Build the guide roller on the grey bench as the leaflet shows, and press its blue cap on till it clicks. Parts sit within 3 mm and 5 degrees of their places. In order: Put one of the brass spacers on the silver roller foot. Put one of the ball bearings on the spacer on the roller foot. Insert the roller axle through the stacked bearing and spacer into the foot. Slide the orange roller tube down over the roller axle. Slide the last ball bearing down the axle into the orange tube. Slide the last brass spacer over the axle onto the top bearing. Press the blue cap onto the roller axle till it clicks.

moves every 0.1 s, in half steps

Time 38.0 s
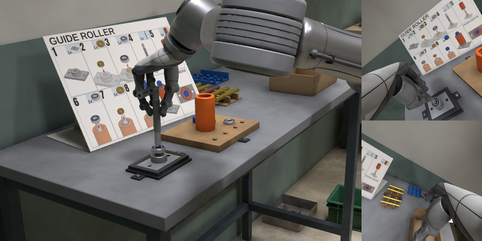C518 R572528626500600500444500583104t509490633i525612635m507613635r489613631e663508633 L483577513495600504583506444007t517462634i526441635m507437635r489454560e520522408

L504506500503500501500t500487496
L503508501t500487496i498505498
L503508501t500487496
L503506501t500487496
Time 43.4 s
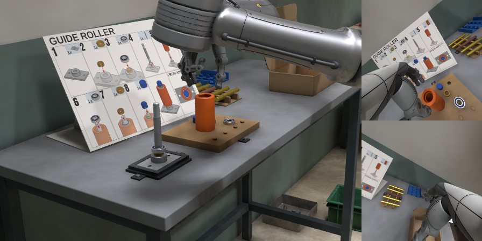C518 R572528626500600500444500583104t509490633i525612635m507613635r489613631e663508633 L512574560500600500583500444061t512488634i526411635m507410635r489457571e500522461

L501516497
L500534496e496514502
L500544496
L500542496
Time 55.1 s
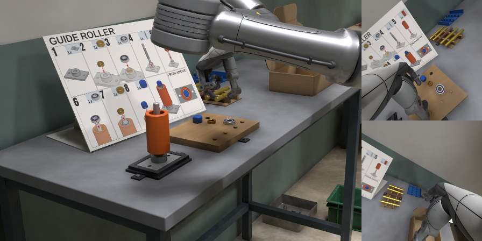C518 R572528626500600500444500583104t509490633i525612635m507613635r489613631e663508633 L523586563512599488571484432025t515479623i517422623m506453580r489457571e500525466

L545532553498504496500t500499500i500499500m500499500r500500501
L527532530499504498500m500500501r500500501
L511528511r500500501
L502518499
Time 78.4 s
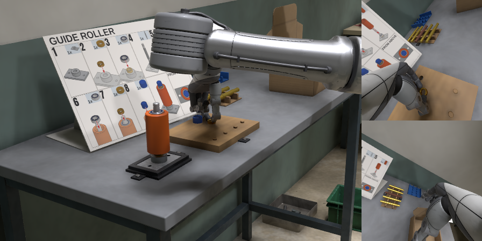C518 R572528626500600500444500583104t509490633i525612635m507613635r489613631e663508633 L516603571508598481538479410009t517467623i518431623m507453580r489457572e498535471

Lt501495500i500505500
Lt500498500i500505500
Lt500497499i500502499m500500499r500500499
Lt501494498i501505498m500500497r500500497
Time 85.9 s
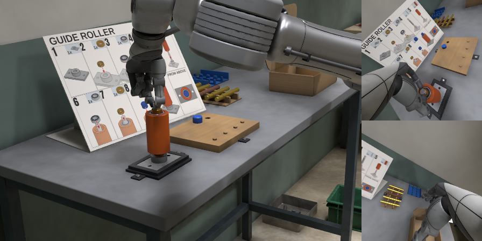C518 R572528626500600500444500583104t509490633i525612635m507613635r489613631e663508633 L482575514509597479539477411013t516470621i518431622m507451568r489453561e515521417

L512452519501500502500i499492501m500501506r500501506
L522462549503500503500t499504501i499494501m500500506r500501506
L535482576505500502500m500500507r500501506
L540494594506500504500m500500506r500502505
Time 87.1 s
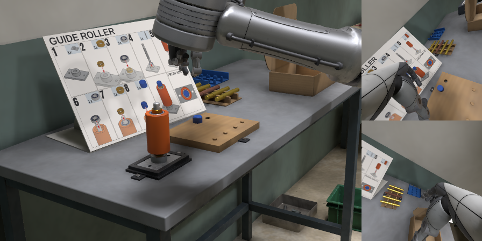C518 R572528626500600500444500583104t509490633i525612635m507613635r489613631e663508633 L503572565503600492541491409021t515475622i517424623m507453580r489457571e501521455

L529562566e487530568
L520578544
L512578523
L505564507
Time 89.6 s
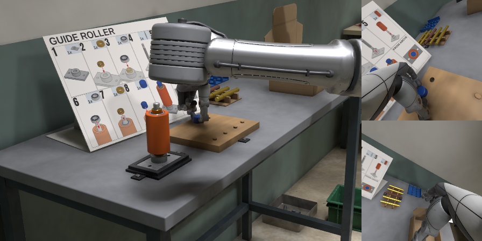C518 R572528626500600500444500583104t509490633i525612635m507613635r489613631e663508633 L507604574503600493541493409021t515475622i517424623m507453580r489457571e497539467

L502498499
hold
Lt500499500i500501500
Lt501495500i501505500
hold
Lt501496500i501505500
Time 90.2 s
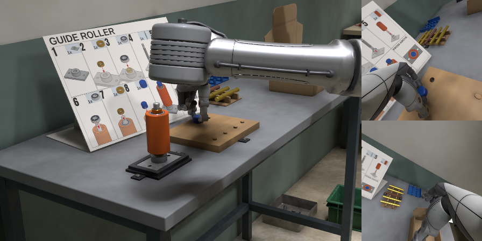C518 R572528626500600500444500583104t509490633i525612635m507613635r489613631e663508633 L507604574503600493541493409014t516471622i518428623m507453580r489457571e497539467

Lt501496500i500504500
Lt501496500i500504500
Lt500499500i500501500
Lt500497499i501504498m500500498r500500499
Lt500494498i501507497m500500496r500500497
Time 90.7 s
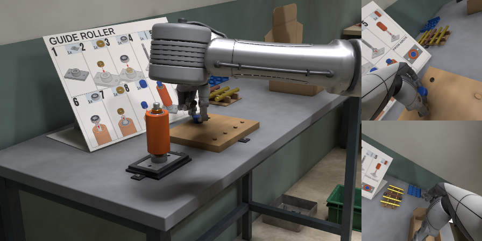C518 R572528626500600500444500583104t509490633i525612635m507613635r489613631e663508633 L507604574503600493541493409012t516469622i518430624m507453580r489457571e497539467

Lt500493498
Lt500493499i501507498m500500497r500500497
L502490499t500493499m500500497r500500497e500492500
L501482497t500493498m500500497r500500497e502484499
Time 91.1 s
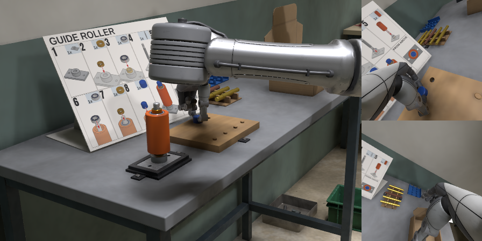C518 R572528626500600500444500583104t509490633i525612635m507613635r489613631e663508633 L507603574503600493541493409010t517468622i518431623m507453575r489457567e497538467

L499474492t500493498i501508497m500500497r500499497
L497470482t500493498m500500497r500499497
L486460460503502501500
L477452438t500493498m500500497r500499497
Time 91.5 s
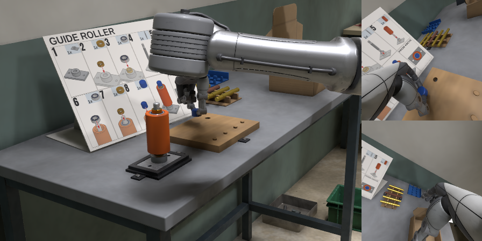C518 R572528627500600500444500583104t509490633i525612635m507613635r489613631e663508633 L505597570502600494540494409010t517468622i518431623m507453571r489456563e498534462

L473444423
L470440417502498499500t500493498m500499498r500499498
L468438416503498501500t500493498m500499498r500498499
L468438416t500493498m500499499
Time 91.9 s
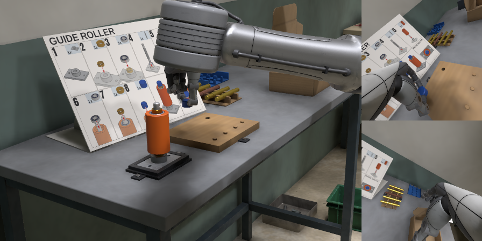C518 R572528626500600500444500583104t509490633i525612635m507613635r489613631e663508633 L499585554502600496541496409010t517468622i518431623m507452568r489454560e502527443

L468438416t500493498e533466417
L468438416500500500500t500493498e537468422
L468436416501500502500t500493498
L468436416501500502500t500493498
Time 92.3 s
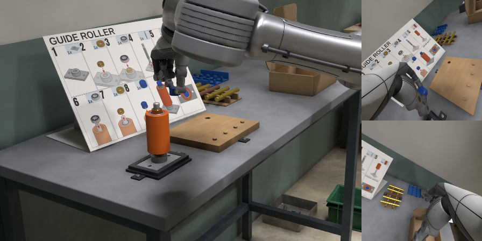C518 R572528626500600500444500583104t509490633i525612635m507613635r489613631e663508633 L492573536501600498541497409011t517468621i518431623m507452568r489453560e510521425

L469438418t500493499
L469440418502500499500t500493499
L473446423t500493498
L476456432501500502500t500493498
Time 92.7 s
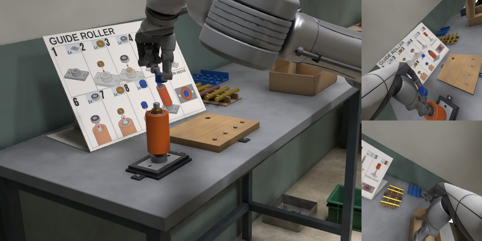C518 R572528626500600500444500583104t509490633i525612635m507613635r489613631e663508633 L485561519501600499541499409011t517468622i518431623m507452568r489453560e519519411

L486486456t500493498
L494512481t499493498
L498518496t499493498
Lt499493498
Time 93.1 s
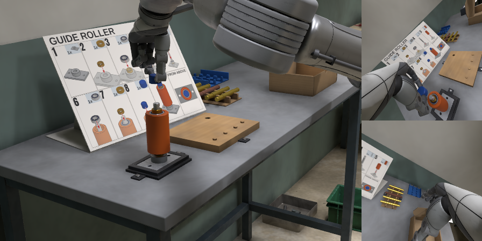C518 R572528626500600500444500583104t509490633i525612635m507613635r489613631e663508633 L483561513500600499540499409011t517468622i518431623m507452568r489453560e522519407

Lt499493498
Lt499493498
Lt499493498
Lt499493498
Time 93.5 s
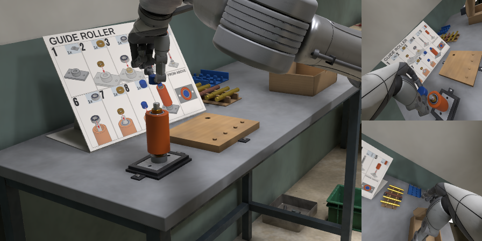C518 R572528626500600500444500583104t509490633i525612635m507613635r489613631e663508633 L483561513500600499541499409011t517468622i518431623m507452568r489453560e522519407

Lt499493498
Lt499493498
L504498500t499493498
Lt499493498
L504498500t499493498
Lt499493498
Lt499493498
Lt499493498
L503506501t499493499
L503522501t499493499
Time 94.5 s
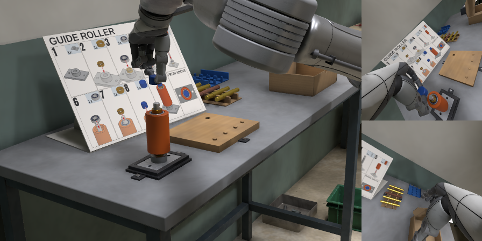C518 R572528626500600500444500583104t509490633i525612635m507613635r489613631e663508633 L483562513500600499541499409011t517468622i518431623m507452568r489453560e522519407

L503534501t499493498
L504540498t499493498
L504534498t499493498
L502524499t499493498
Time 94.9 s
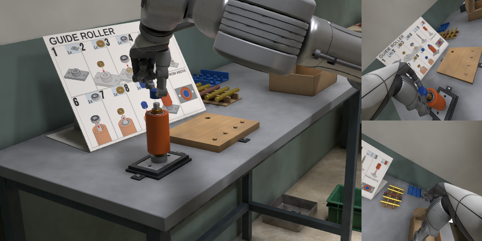C518 R572528626500600500444500583104t509490633i525612635m507613635r489613631e663508633 L483570513500600499541499409011t517468622i518431623m507452568r489453560e522520407

L503516501t499493498
L504514500t499493498
L504514500t499493498
L502514499t499493498
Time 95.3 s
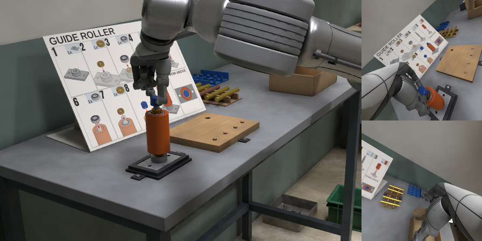C518 R572528626500600500444500583104t509490633i525612635m507613635r489613631e663508633 L483573514500600499541499409011t517468622i518431623m507452568r489453560e522521407

L502510499t499493498
Lt499493498
Lt499493498
Lt499493499
Lt499493499
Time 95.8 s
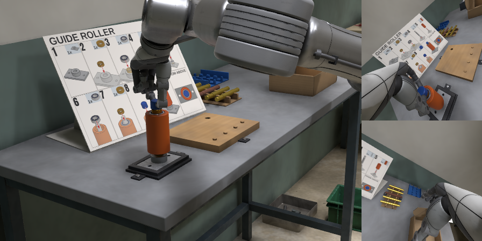C518 R572528626500600500444500583104t509490633i525612635m507613635r489613631e663508633 L483575514500600499541499409011t517468622i518431623m507452568r489453560e522521407

L503500501t500485496i503515493m500500501r500501502
L503506501t501474490i505525486m500500502
L502508499t502468486i506530481m500500501r500501501
L504510498t502468486m500500499r500500499
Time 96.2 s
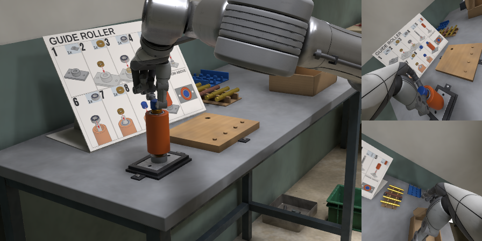C518 R572528626500600500444500583104t509490633i525612635m507613635r489613631e663508633 L483575514500600499541499409009t517467621i519432623m507452569r489454562e522521407

L504514500t502468486i506530481
L504518500t502468486
L504520500499500498500t502468487i506530482
L504524500t503468486
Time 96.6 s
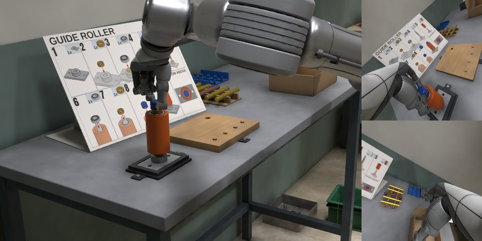C518 R572528626500600500444500583104t509490633i525612635m507613635r489613631e663508633 L483576514499600500541500409009t517467621i518432622m507452568r489454561e522521407

L504528500t503468487
L504530500t503468487
L504532500t503468488
Lt503468488
Lt503468488
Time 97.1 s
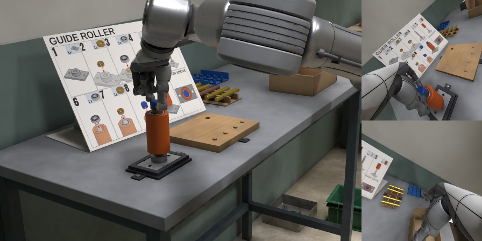C518 R572528626500600500444500583104t509490633i525612635m507613635r489613631e663508633 L483576514499600500541501409010t517468620i518433622m507452568r489454561e521521407

Lt503468488
Lt503468488i506529483
L504524500t503472491i505525487m500499499
L504514500t502476493i504522490r500499499
L504504500t502479495i504519492
L504496500t502481495i503517493
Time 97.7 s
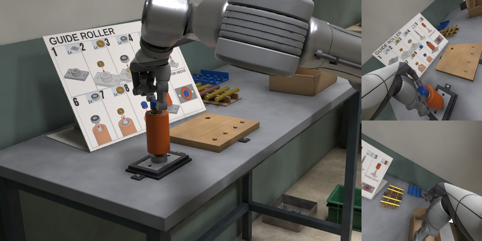C518 R572528626500600500444500583104t509490633i525612635m507613635r489613631e663508633 L482576514500600500541500409010t517468621i521433622m507451567r489453560e521521407

L506490500t501483496i500516494
L506488500t501484496i498515494
L504488500t502485495i501515493
Lt502485495i503514493
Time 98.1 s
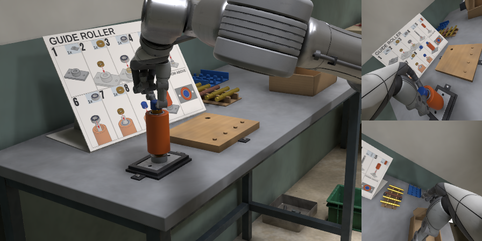C518 R572528626500600500444500583104t509490633i525612635m507613635r489613631e663508633 L483575514501600499541499409010t517468622i518432624m507451567r489453560e522521407

Lt502485495
Lt501486495i502514493
Lt501486495
Lt501486495
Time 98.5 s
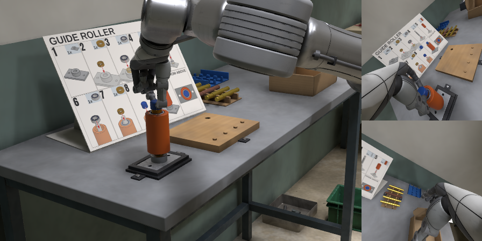C518 R571528626500600500444500583104t509490633i525612635m507613635r489613631e663508633 L483575514501600499541499409010t517468622i518432624m507451567r489453560e522521407

Lt501488496i502512494
L504496500t500494499i501506498
L504498500t500501500i501500500
L504498498i500499500
hold
L502492499t500500499i500500499
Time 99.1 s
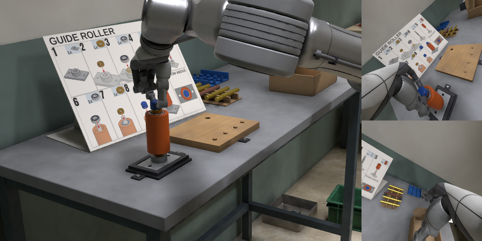C518 R572528626500600500444500583104t509490633i525612635m507613635r489613631e663508633 L483575514500600499541499409013t516470623i518430624m507451567r489453560e522521407

L503480501t500502499i500499499
L504460500t499506500i499494499m500501502r500501502
L506440500t499509500i499491499m500502507r500503506
L518422497t498510501i498490500m500502508r500503507
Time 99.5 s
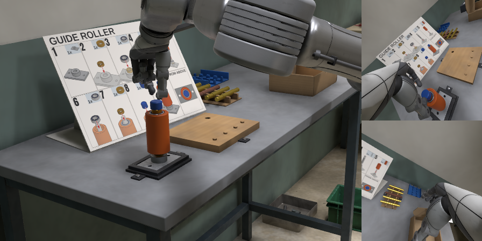C518 R572528626500600500444500583104t509490633i525612635m507613635r489613631e663508633 L483569514500600499541499409019t516474622i518426623m507452569r489454561e522520407

L537410496t498510504i499490503m500501508r500502507
L559418491t498510507i500490507m500500506r500501505
L575436489t498507506i500492507r500500504
L570458491t499505503
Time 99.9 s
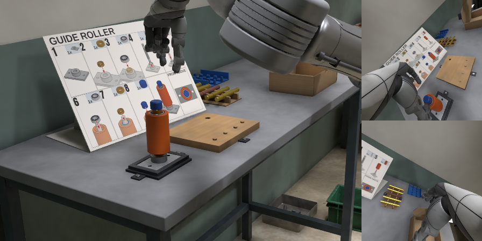C518 R572528626500600500444500583104t509490633i525612635m507613635r489613631e663508633 L493552512500600499541500409040t513488629i516411630m507453579r489457570e525518404

L552472494t500501501m500500501
L529486497
L513494499
L504498500
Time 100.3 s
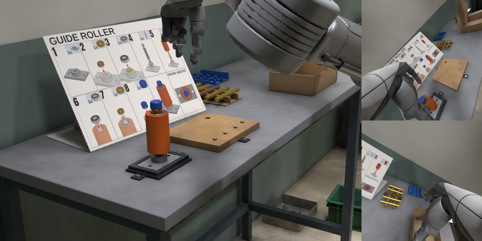C518 R572528626500600500444500583104t509490633i525612635m507613635r489613631e663508633 L500548511500600499541499409041t513488630i516410631m507453580r489456571e526518403

hold
hold
hold
hold
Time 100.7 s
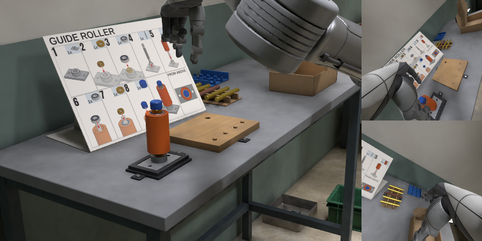C518 R572528626500600500444500583104t509490633i525612635m507613635r489613631e663508633 L500548511500600499541499409041t513488630i516410631m507453580r489456571e526518403

hold
hold
hold
hold
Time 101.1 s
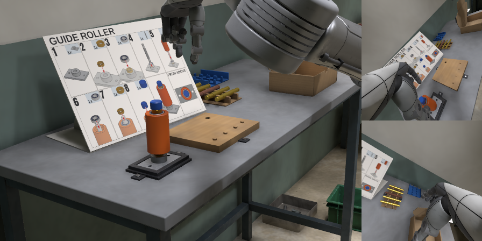C518 R572528626500600500444500583104t509490633i525612635m507613635r489613631e663508633 L500548511500600499541499409041t513489630i516410631m507453580r489456571e526518403

done
